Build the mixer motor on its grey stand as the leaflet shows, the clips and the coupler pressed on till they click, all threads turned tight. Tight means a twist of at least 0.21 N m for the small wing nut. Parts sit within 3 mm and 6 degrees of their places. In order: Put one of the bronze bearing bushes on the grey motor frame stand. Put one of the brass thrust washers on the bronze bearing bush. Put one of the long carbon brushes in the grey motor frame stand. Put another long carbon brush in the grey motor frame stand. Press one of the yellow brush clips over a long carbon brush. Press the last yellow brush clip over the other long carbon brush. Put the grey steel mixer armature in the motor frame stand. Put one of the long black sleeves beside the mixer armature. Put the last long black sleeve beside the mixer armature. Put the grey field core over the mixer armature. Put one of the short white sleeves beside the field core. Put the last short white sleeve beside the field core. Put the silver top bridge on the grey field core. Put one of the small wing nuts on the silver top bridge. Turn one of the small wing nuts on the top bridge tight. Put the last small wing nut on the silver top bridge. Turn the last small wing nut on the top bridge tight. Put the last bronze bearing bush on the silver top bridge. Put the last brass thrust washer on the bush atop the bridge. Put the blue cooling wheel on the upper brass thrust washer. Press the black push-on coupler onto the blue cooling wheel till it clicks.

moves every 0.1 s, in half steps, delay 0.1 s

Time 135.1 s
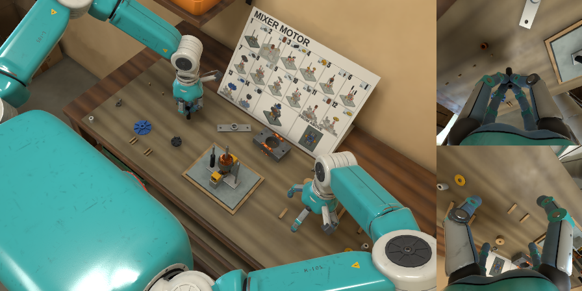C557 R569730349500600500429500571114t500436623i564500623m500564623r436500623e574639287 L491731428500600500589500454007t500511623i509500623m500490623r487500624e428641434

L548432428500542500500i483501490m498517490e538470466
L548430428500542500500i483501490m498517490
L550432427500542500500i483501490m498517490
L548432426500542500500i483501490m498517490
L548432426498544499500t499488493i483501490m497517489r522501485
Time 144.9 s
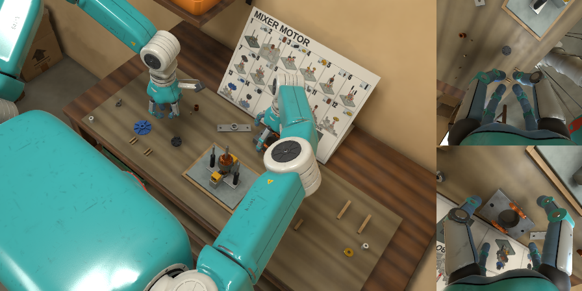C557 R553741413500600499429500571114t500436623i564500623m500564623r436500623e544666344 L474715414501600500568499427021t500517623i517500623m500483623r483500623e415627433

L413538558502470501500
L412540557500470500500
L412538557500468500500e420516512
L416538555500468500500e428516506
L433528544502476501500
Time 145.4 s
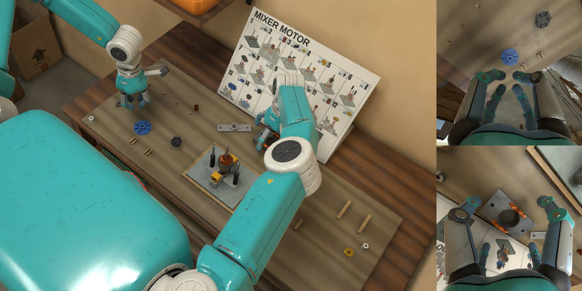C557 R553741413500600500429501571114t500436623i564500623m500564623r436500623e545666344 L451726430500600500586500449021t500517623i517500623m500483623r483500623e394632439

L453520529502484501500
L476508514
L492500504500498500500
hold
hold
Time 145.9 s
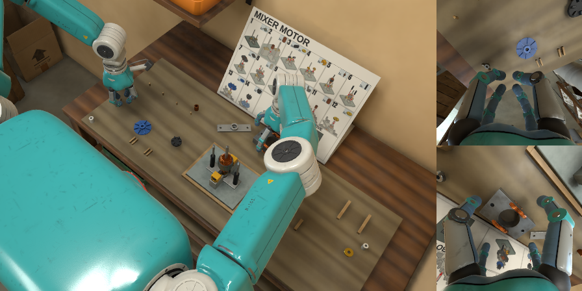C557 R554741413500600500429500571114t500436623i564500623m500564623r436500623e545666344 L443730435500600500591500459021t500517623i517500623m500483623r483500623e384634439

hold
hold
hold
R501512498
R501528498
R498536499500498500500
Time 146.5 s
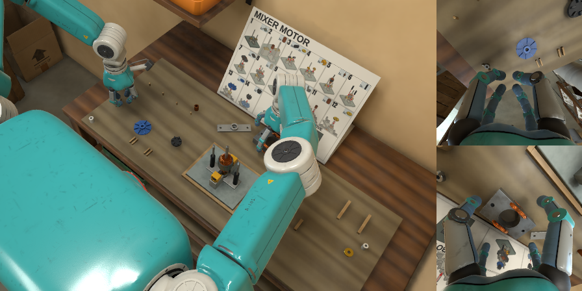C557 R554742413500600500429501571114t500436623i564500623m500564623r436500623e544667344 L443730435500600500591500458021t500517623i517500623m500483623r483500623e384634439

R498532499
R500518500
R498504499
hold
hold
